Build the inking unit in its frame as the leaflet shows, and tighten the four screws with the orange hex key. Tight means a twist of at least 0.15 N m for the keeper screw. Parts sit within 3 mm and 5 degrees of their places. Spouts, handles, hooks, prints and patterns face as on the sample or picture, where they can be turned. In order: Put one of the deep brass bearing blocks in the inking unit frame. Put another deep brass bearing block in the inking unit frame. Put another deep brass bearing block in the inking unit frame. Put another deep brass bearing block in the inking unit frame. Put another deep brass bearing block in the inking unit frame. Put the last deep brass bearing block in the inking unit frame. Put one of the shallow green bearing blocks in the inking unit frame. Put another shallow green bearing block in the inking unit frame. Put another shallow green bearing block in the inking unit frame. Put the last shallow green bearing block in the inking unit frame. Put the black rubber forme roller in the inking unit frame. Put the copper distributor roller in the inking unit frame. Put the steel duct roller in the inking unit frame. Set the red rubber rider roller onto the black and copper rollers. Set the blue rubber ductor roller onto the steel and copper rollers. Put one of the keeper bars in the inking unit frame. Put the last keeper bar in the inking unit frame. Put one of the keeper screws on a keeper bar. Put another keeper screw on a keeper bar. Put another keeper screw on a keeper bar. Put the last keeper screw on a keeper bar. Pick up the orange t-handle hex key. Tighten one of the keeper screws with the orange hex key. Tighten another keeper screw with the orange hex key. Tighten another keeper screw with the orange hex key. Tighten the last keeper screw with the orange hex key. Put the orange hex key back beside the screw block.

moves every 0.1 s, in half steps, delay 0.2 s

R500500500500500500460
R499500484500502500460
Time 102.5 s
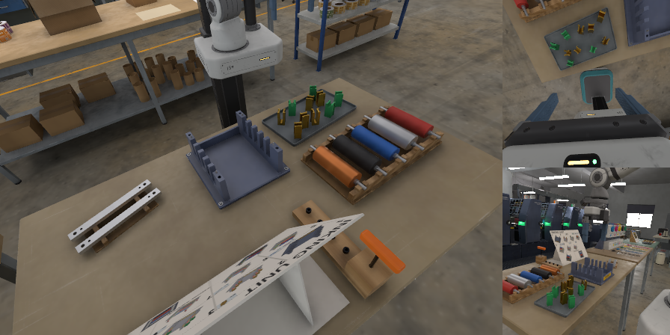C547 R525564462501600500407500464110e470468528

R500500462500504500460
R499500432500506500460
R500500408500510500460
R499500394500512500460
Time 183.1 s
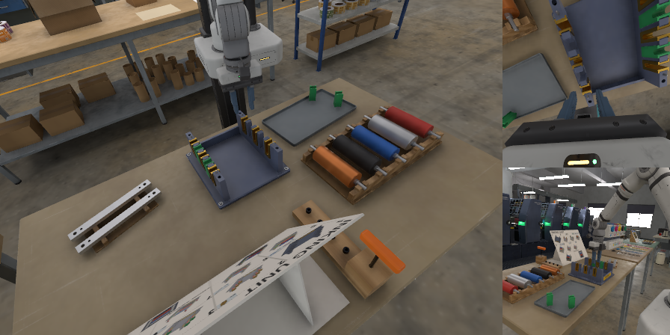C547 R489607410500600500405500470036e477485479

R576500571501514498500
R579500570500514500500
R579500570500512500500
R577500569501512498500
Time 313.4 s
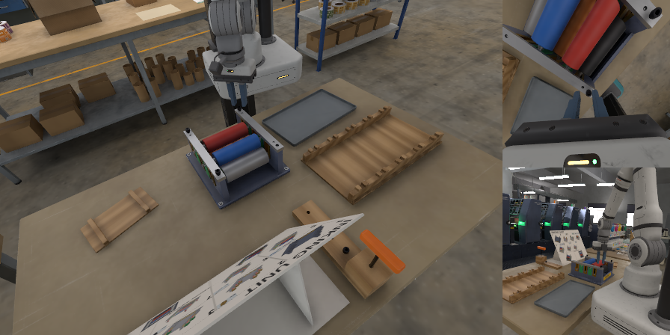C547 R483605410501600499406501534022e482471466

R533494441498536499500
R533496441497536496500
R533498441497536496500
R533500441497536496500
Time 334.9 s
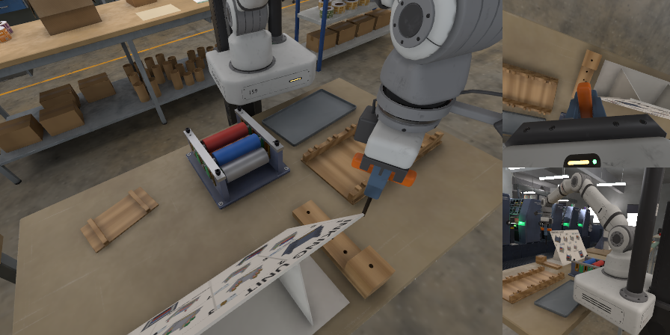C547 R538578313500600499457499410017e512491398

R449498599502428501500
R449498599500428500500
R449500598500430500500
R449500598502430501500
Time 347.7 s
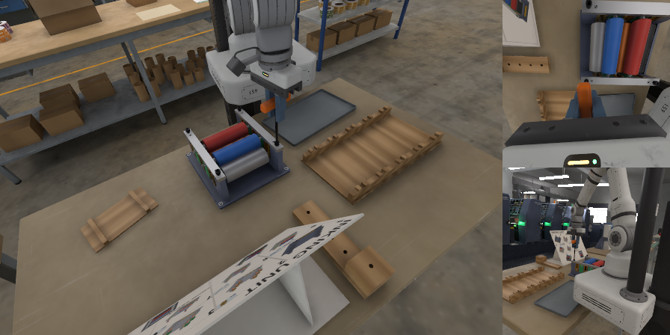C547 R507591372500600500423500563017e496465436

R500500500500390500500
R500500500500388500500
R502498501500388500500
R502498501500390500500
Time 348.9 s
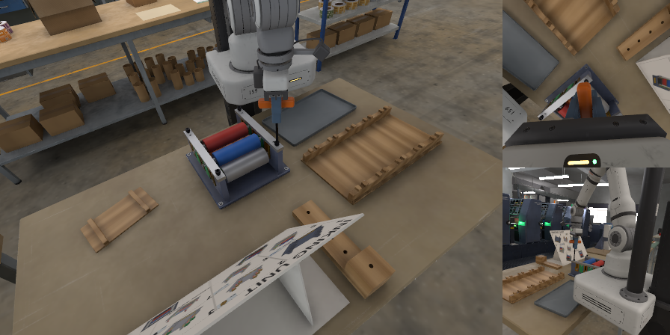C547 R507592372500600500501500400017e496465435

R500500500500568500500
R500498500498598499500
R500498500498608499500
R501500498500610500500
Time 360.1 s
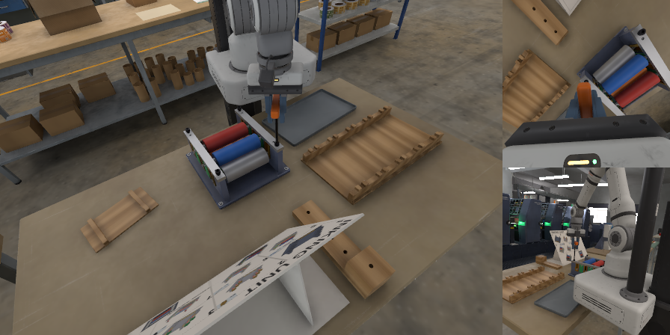C547 R507593372500600500405500533017e496465434

R500500500500610500500
R500500500499610502500
R500500500499612502500
R500500500500612500500
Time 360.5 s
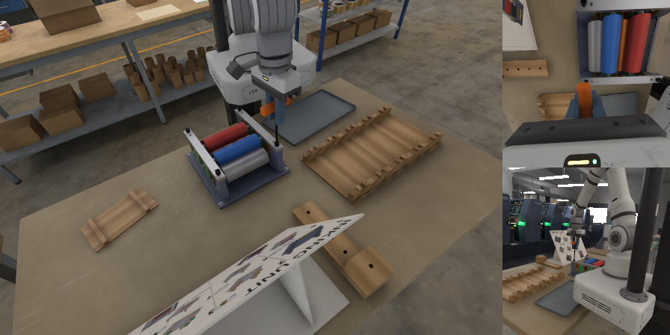C547 R507593372500600500460500592017e496465434

R499500502498610499500
R502500501499610502500
R502500501499610502500
R500500500500608500500
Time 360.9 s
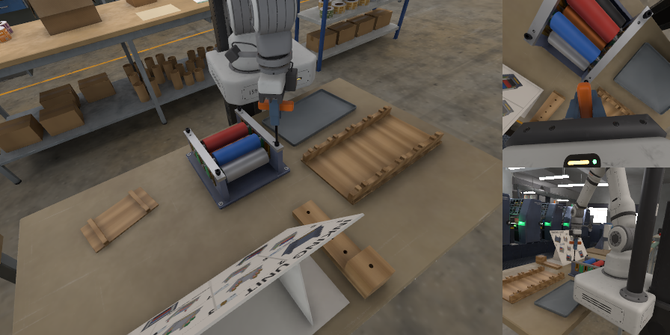C547 R507593372500600500542500591017e496465434

R500500500498600499500
R500500500500562500500
hold
hold
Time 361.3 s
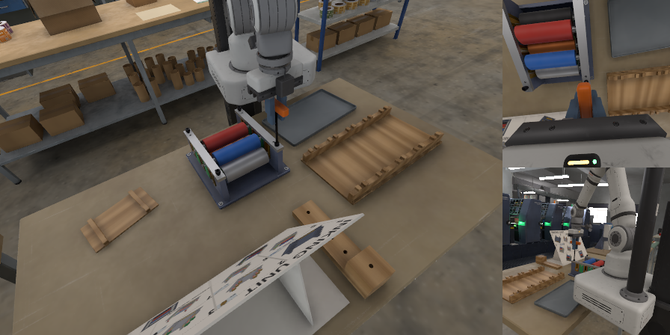C547 R507593372500600500589500545017e496465434

R500498500500500500500
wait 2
R500494500
R500488500500494500500
R500490500498456499500
R500496500498412499500
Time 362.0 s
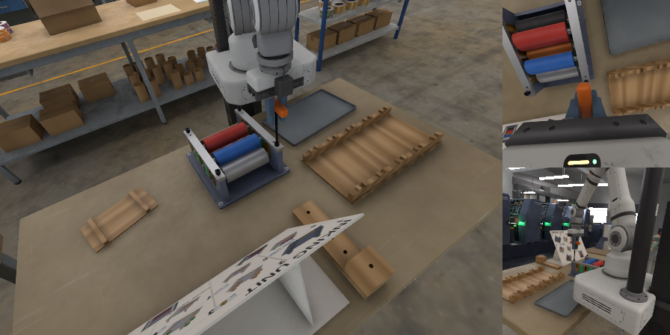C547 R507592372500600500589500545017e496465435

R500500500500394500500
R500500500502390501500
R500500500503390499500
R500500500501390498500
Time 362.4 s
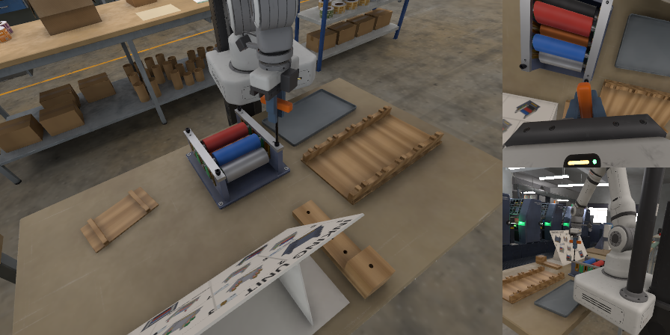C547 R507591372500600500545500589017e496465435

R500500500501390498500
R500500500500390500500
R500500500500390500500
R500498500501390498500
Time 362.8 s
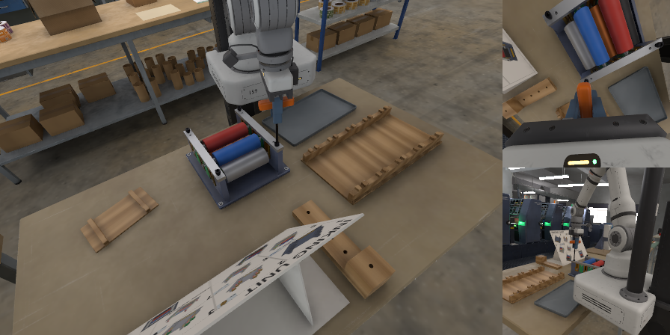C547 R507591372500600500465500593017e496465435

R500498500501390498500
R500500500500390500500
R500500500500388500500
R500500500500388500500
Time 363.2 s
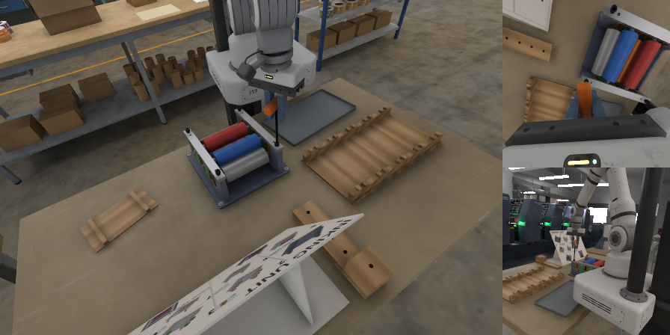C547 R507591372500600500407500537017e496465435

R500498500501390498500
R502498501501390498500
R500500500500390500500
R500500500500390500500
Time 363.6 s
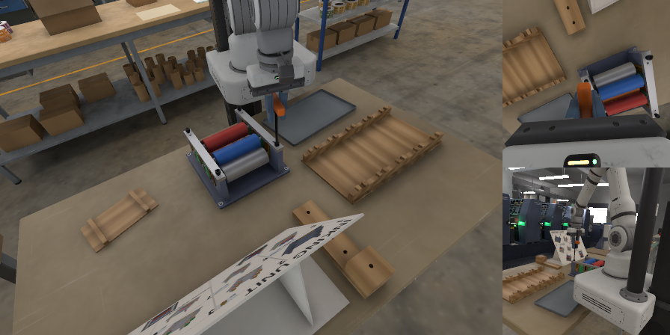C547 R507591372500600500410500455017e496465435

R500500500500390500500
R500500500500394500500
R501504503500420500500
R501508503500452500500
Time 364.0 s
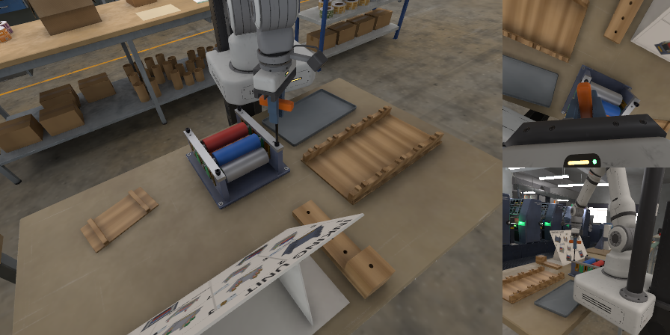C547 R507591372500600500472500404017e496465435

R500508500500492500500
R500504500501530498500
R500500500501568498500
R500498500500596500500
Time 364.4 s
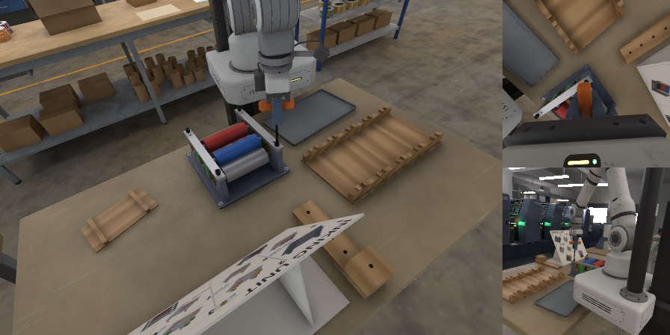C547 R507593372500600500496500400017e496465434

R500498500500608500500
R500498500500610500500
R500498500500612500500
R500498500500612500500
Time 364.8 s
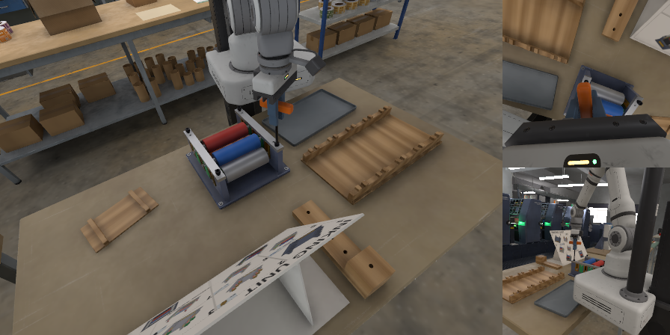C547 R507593372500600500432500427017e496465434

R500498500500610500500
R500498500500610500500
R500498500500610500500
R500498500499612502500
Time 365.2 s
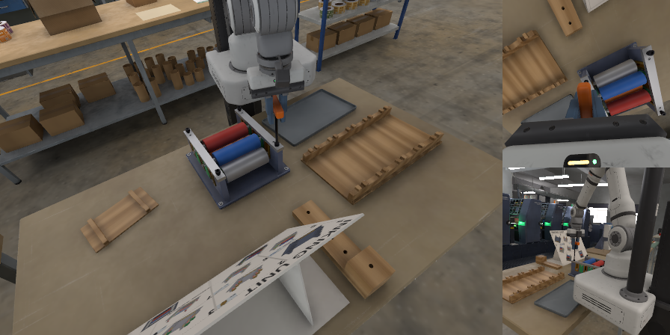C547 R507593372500600500400500502017e496465434

R500498500499612502500
R500498500500610500500
R500498500498610499500
R499498502498610499500
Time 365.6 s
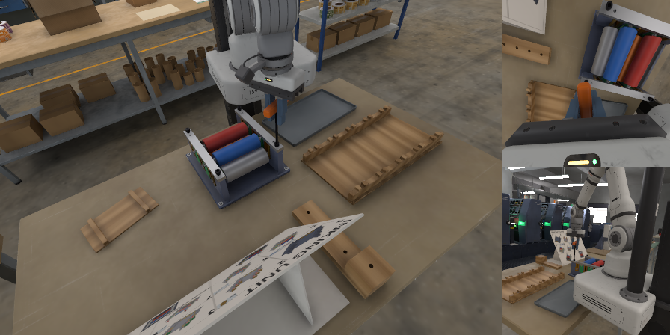C547 R507593372500600500435499576017e496465434

R500500500499600502500
R500500500500586500500
R500500500500552500500
hold
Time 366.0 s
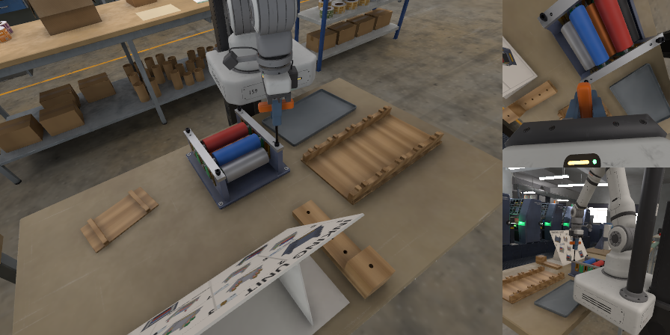C547 R507593372500600500506500600017e496465434

hold
hold
R500496500500492500500
R500492500500484500500
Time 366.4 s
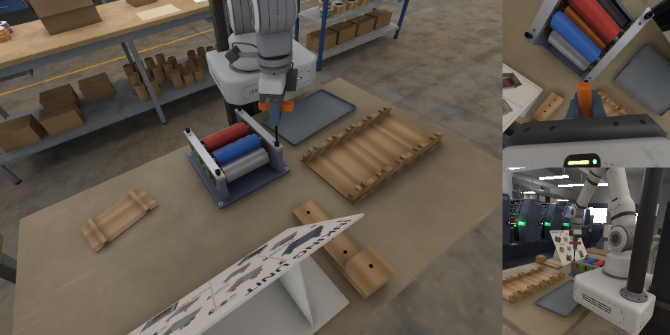C547 R507593372500600500520500598017e496465434

R500484500500486500500
R498476499500490500500
R488472492500466500500
R473474484500436500500
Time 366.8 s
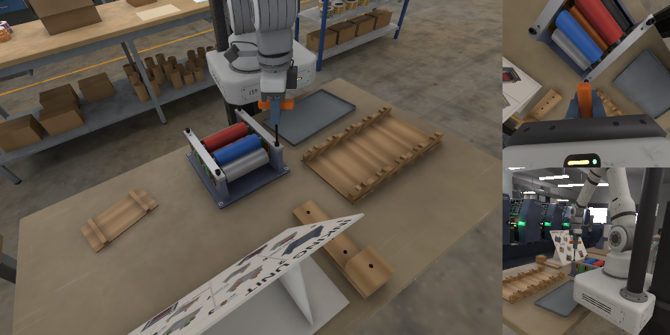C547 R507591372500600500512500599017e496465436

R448482466500414500500
R430488453500400500500
R420492445500396500500
R419496447500394500500
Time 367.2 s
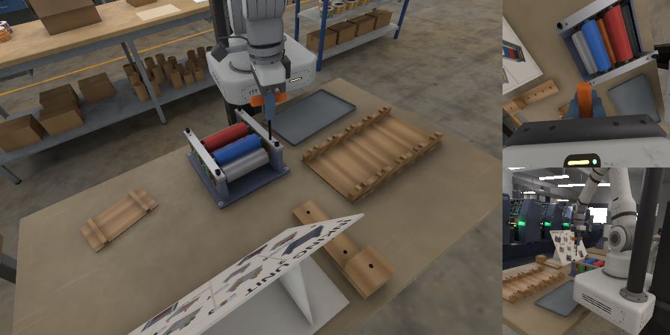C547 R499586366500600500461500592017e492465435

R420498450500394500500
R424500452500394500500
R436500458500394500500
R453500469500394500500
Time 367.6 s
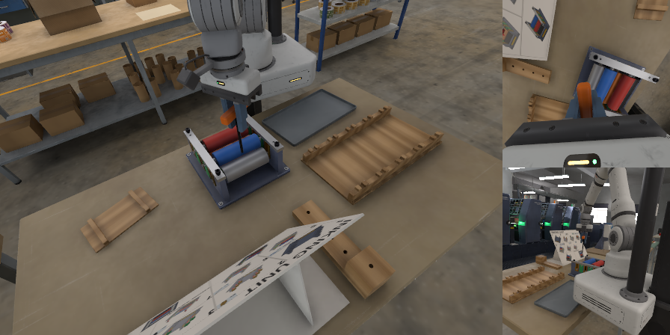C547 R481585355501600500407501537017e486468426

R471498483499394502500
R485498490499396502500
R492498494500396500500
R496500498501394498500
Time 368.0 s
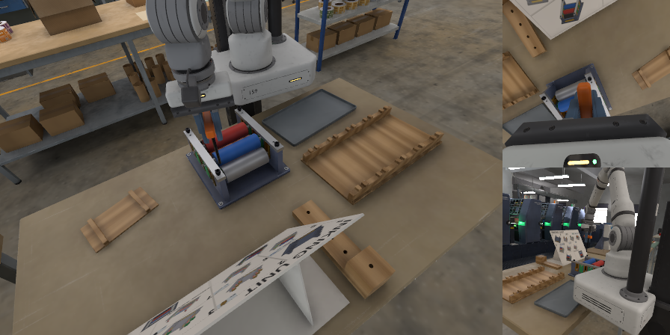C547 R472585349500600500409500459017e483470423

R499500502501394498500
R501500503498396499500
R500500500498396499500
R500500500500394500500
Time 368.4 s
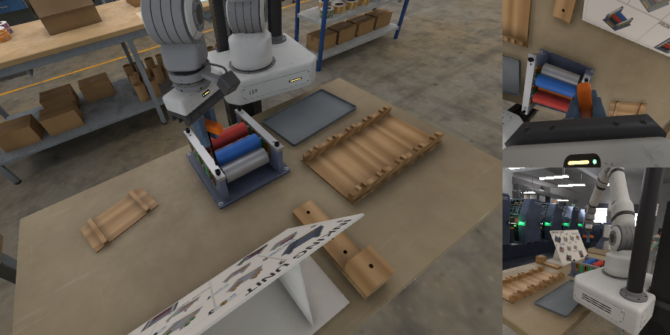C547 R471585348500600500465500406017e483471422

R500500500500394500500
R499500502500396500500
R499498502500396500500
R500498500501400498500
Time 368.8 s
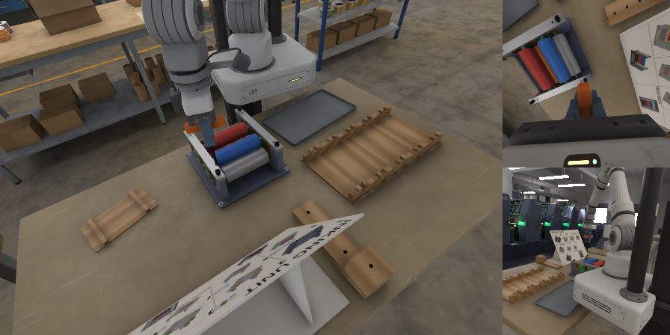C547 R471585348500600500542500409017e483471422

R500498500501428498500
R500500500500460500500
R499500502500482500500
hold
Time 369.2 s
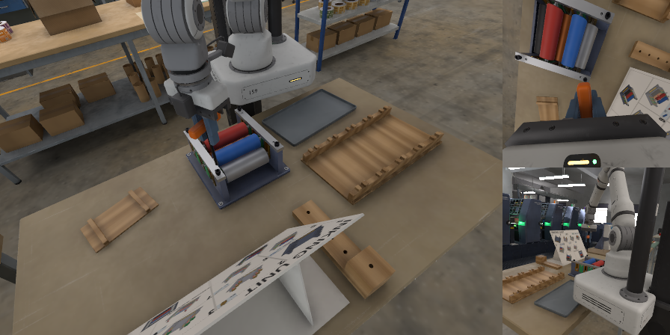C547 R471585349500600500587500451017e483471422

hold
hold
R497510501
R496522503
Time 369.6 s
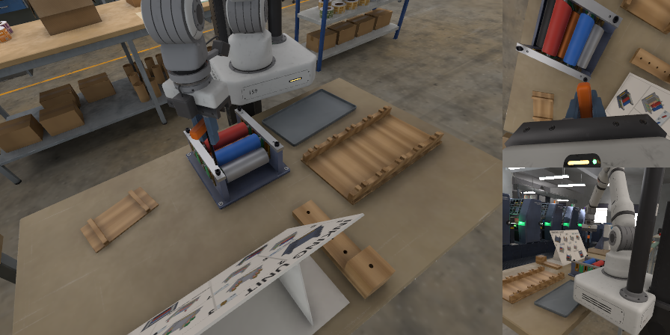C547 R471585349500600500589500455017e483471422

R497524501
R500518500
R500512500
R500510500500502500500
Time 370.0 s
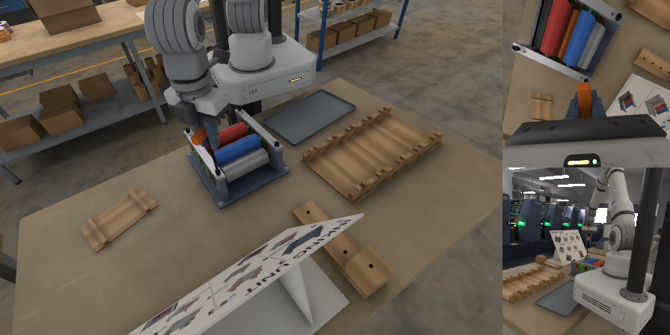C547 R470590349500600500589500455017e482472420

R500506500500516500500
R500504500500536500500
R500502500499568502500
R500502500499596502500
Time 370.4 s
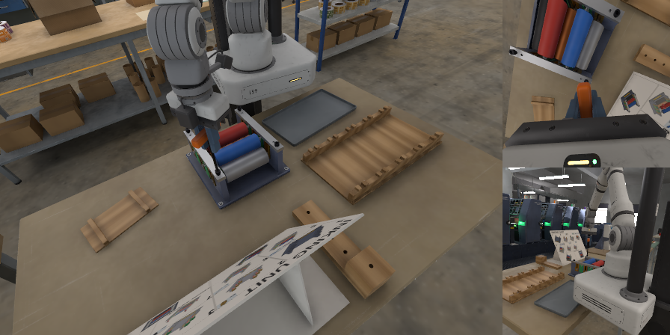C547 R470591349500600501582500443017e482472419

R500502500500608500500
R500502500500610500500
R501502498499610502500
R501502498499610502500
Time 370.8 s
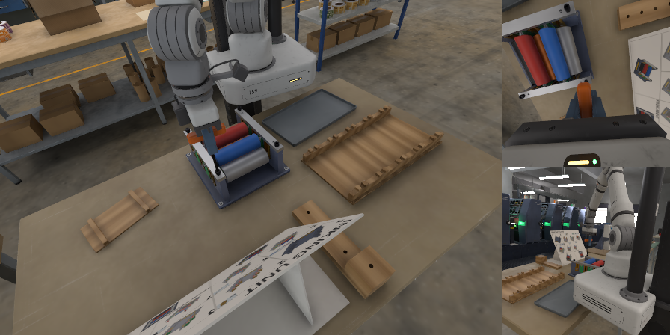C547 R470591349500600500520500402017e482472419

R501502498500610500500
R501502498498612499500
R501502498497612501500
R501500498500610500500
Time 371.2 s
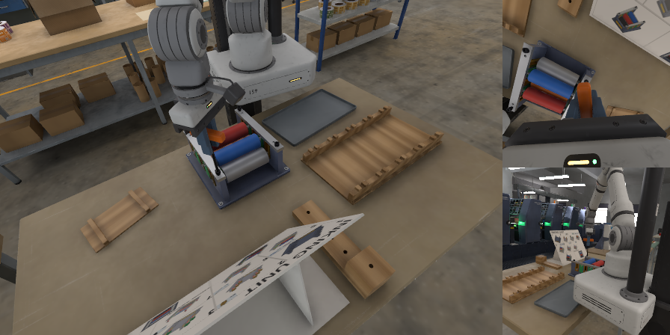C547 R470592349500600500440500420017e482473419

R501500498498610499500
R500500500498610499500
R498500499498610499500
R498500499500612500500
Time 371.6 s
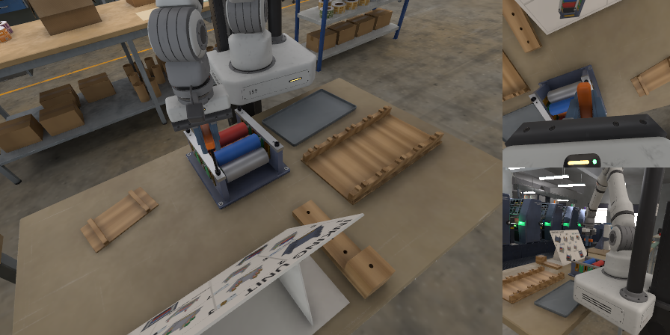C547 R470592349500600500401500490017e482473419

R499500497499612502500
R501500498499610502500
R500500500499610502500
R500500500497610501500
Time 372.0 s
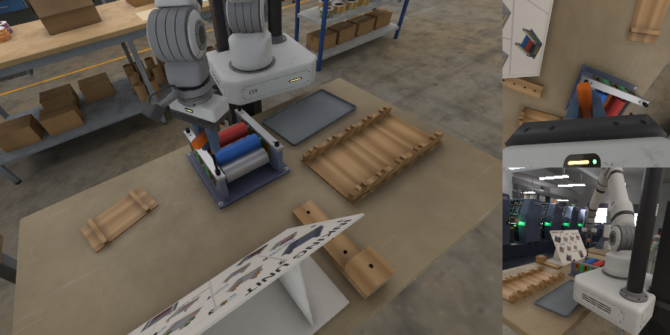C547 R470592349500600501426499567017e482473419

R500500500497610501500
R500500500499612502500
R500500500500612500500
R500500500498610499500
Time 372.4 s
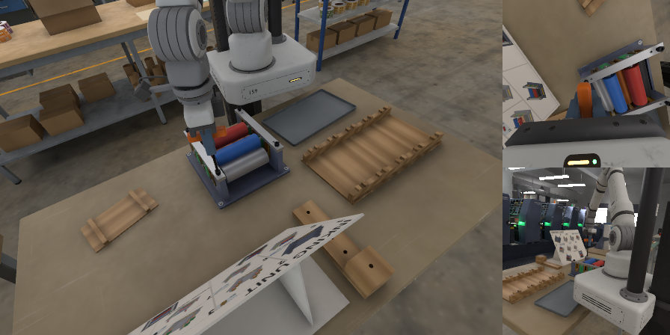C547 R470592349500600500501500600017e482473419

R500500500497610501500
R500500500499610502500
R501500498499610502500
R500500500500606500500
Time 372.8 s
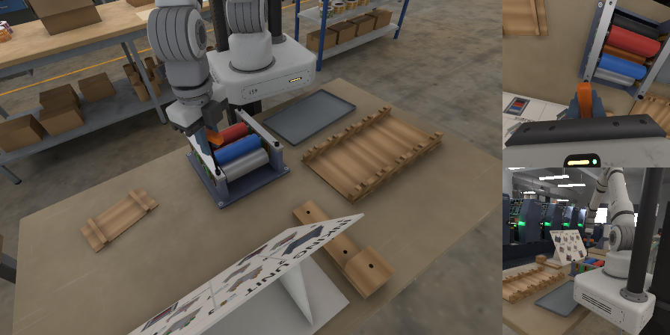C547 R470592349500600500574500567017e482473419

R500500500498578499500
R500500500499544502500
R501500498499520502500
hold
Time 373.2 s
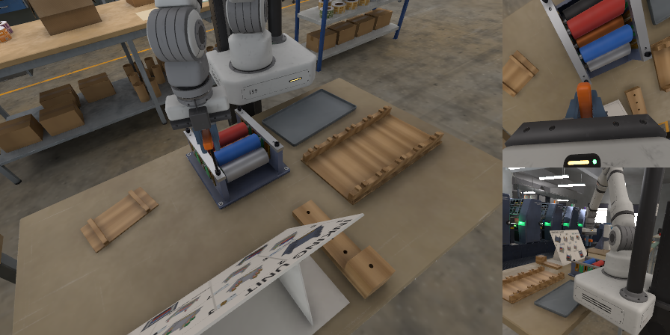C547 R470592349500600500599500515017e482472419

hold
R500494500
R500490500498492499500
R500490500498454499500
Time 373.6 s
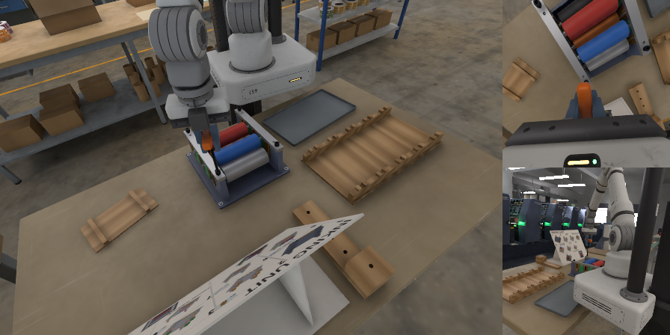C547 R470592349500600500599500512017e482472419

R499496502500414500500
R500500500500394500500
R500500500501390498500
R500500500503390499500
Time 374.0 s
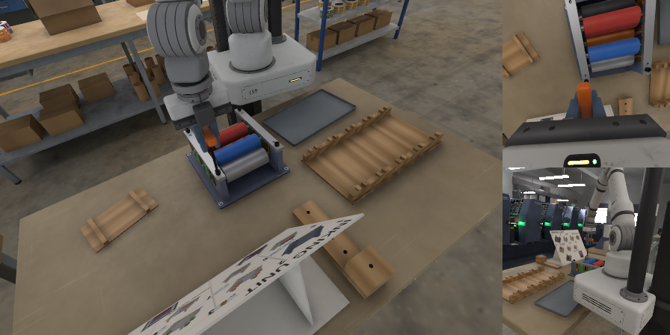C547 R470591349500600499579501562017e482472420

R500500500500390500500
R500500500500390500500
R499498502501390498500
R500498500501390498500
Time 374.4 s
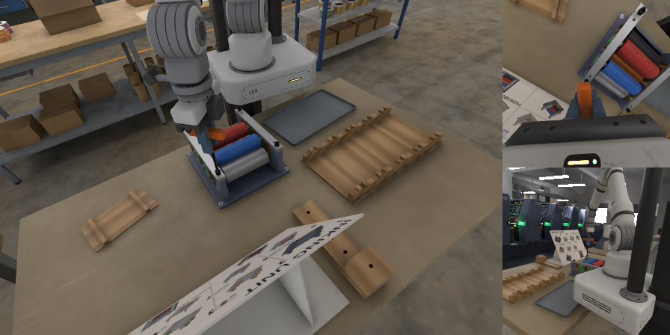C547 R470591349500600500508500600017e482472420

R501500498500390500500
R501500498500388500500
R500500500500388500500
R500498500501390498500
